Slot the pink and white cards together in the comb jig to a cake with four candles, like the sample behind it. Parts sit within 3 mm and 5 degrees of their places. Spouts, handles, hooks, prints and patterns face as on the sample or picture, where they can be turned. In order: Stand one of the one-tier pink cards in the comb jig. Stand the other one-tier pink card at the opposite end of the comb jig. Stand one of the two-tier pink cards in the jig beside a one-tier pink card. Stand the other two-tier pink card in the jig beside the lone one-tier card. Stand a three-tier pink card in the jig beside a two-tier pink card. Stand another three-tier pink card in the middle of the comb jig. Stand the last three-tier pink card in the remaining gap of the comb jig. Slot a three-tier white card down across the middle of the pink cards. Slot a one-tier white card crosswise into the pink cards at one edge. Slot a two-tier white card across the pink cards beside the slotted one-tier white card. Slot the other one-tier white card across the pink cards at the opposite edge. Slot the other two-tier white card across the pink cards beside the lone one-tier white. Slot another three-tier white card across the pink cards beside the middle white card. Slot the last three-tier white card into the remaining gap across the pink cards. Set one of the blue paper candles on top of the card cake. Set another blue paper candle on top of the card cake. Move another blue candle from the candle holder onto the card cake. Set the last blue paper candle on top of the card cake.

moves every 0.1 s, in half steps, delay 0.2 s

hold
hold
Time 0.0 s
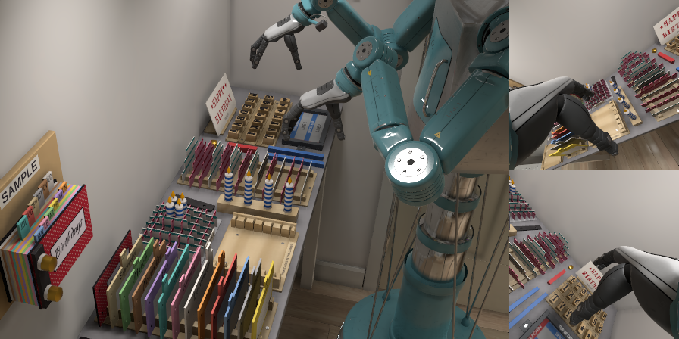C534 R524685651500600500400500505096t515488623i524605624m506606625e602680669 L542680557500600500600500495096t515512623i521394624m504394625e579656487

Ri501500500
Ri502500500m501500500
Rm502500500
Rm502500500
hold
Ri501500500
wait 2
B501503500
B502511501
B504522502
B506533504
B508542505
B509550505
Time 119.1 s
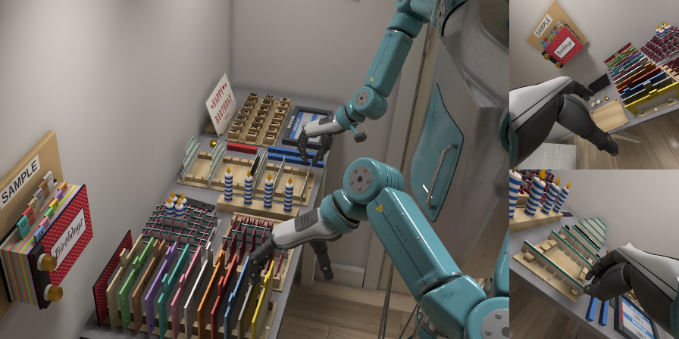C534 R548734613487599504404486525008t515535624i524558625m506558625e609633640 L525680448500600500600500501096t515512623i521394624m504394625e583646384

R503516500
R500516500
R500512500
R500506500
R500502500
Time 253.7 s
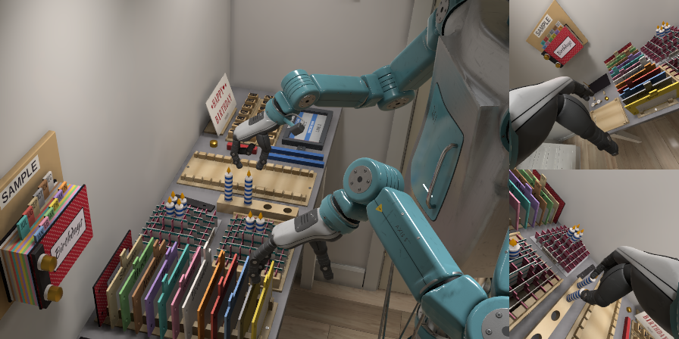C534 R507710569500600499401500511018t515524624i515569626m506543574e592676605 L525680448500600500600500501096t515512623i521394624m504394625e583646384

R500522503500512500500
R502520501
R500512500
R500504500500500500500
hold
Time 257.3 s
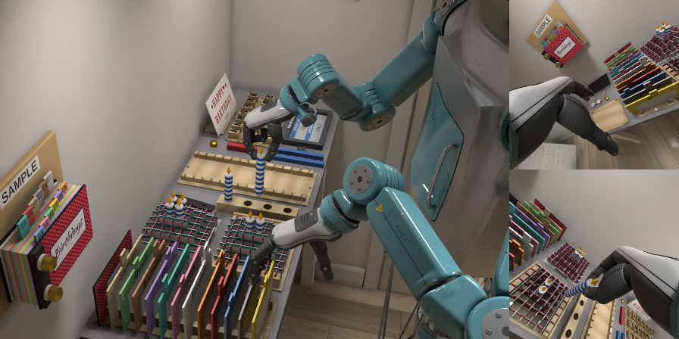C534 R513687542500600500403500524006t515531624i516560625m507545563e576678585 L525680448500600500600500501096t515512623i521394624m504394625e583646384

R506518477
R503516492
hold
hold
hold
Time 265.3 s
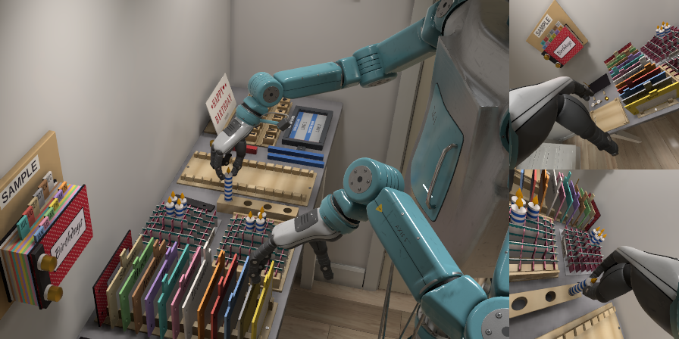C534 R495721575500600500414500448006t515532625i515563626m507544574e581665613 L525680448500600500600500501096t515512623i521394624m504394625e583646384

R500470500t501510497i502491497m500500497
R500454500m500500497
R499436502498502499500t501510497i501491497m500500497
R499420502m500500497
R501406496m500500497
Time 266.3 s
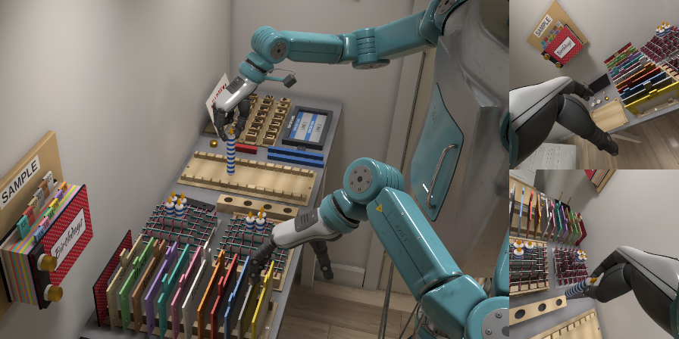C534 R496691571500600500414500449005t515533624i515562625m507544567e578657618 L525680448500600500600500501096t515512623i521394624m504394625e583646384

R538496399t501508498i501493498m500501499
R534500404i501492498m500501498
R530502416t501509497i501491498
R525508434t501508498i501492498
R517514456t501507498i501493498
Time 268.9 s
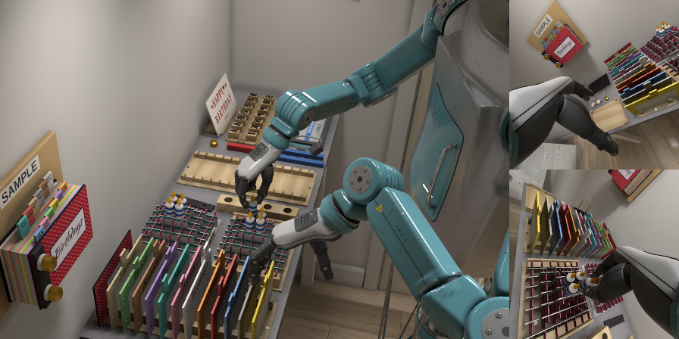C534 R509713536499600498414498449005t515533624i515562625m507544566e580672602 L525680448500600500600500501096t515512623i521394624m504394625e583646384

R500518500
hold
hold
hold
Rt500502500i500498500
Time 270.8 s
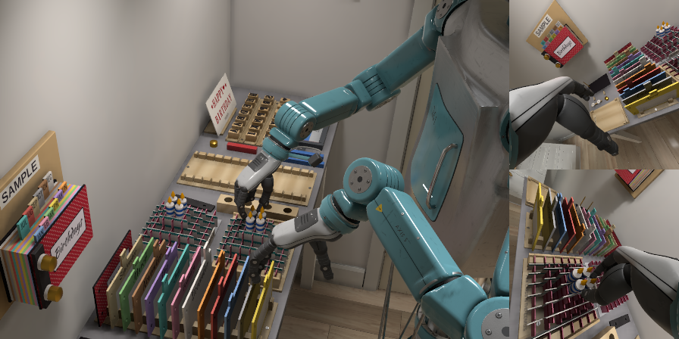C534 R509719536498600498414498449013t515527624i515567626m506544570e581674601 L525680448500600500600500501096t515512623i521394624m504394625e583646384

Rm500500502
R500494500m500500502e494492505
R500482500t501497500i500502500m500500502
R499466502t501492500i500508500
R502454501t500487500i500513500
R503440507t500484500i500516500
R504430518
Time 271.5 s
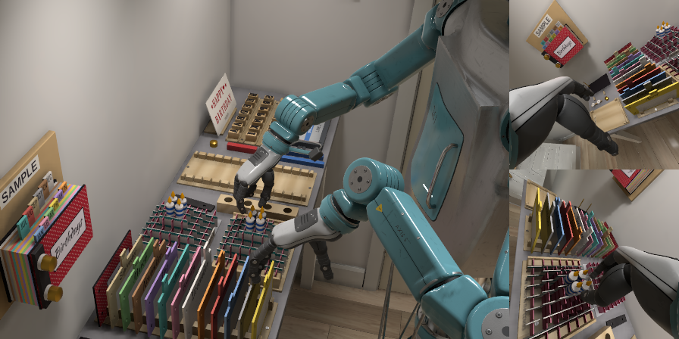C534 R509714536498600498414498449021t515522624i515572626m506543574e580672602 L525680448500600500600500501096t515512623i521394624m504394625e583646384

R510434544
R517444566t500498500
R521462577
R521476574
R518486562
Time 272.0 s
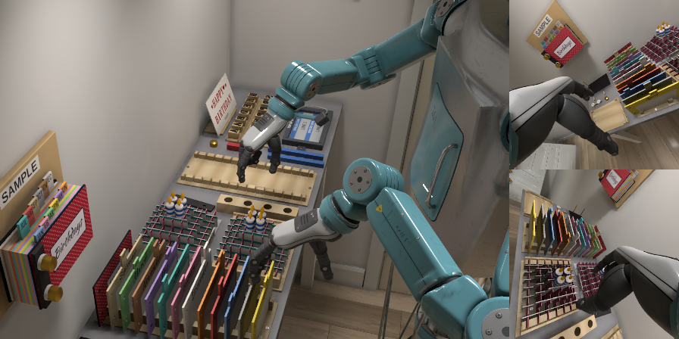C534 R511699544498600498414498449041t515508624i515586626m506543574e580666611 L525680448500600500600500501096t515512623i521394624m504394625e583646384

R512488548
R508492533
R505494521
R502498511
hold
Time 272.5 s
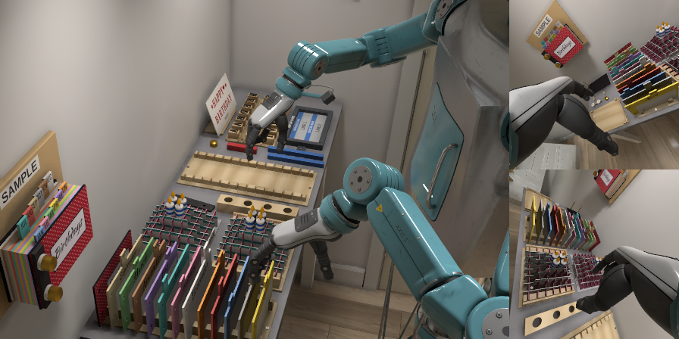C534 R516694560498600498414498449042t515508625i515586626m506543574e588657623 L525680448500600500600500501096t515512623i521394624m504394625e583646384

hold
hold
hold
hold
hold
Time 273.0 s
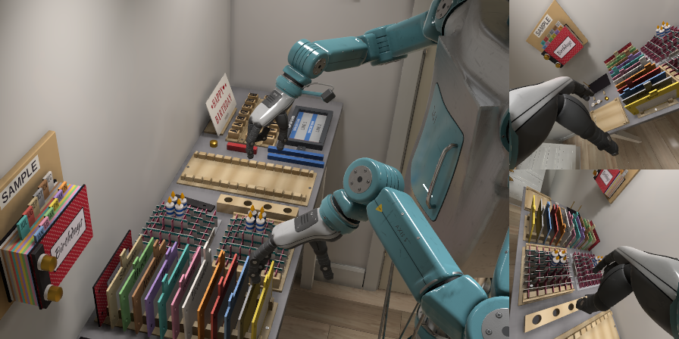C534 R516694561498600498414498449041t515508625i515586626m506543574e588657624 L525680448500600500600500501096t515512623i521394624m504394625e583646384

hold
hold
hold
hold
hold
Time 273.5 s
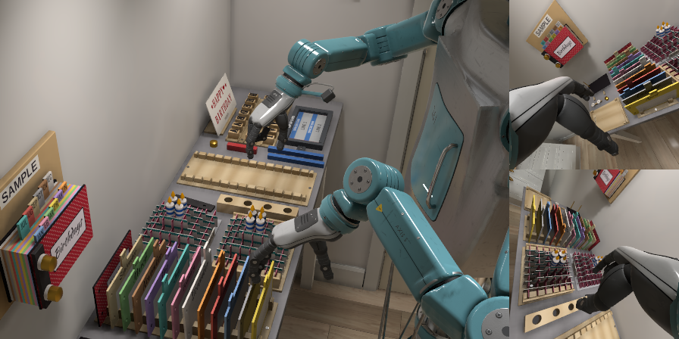C534 R516694561498600498414498449041t515508625i515586626m506543574e588657624 L525680448500600500600500501096t515512623i521394624m504394625e583646384

done
